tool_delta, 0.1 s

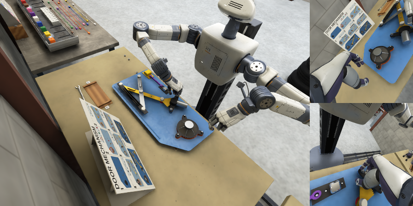R 164 763 709, 0 100 0, 99 0 -17, 18, tips 15 26 125, 15 73 126, 7 44 75, -10 40 66, -22 39 59. L 334 663 424, 0 100 0, 97 0 23, 47, tips 15 -16 124, 24 -78 125, 6 -78 125, -10 -41 66, -21 -39 60. Base. Camera 826, 5 77 63, 100 -6 0

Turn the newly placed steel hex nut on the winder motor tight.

R488495500500500500498t500500500i499496499m500500500r500500499l500500500 L499499501500500500499t500500500i500500500m500500500r500500500l500500500 B500500500
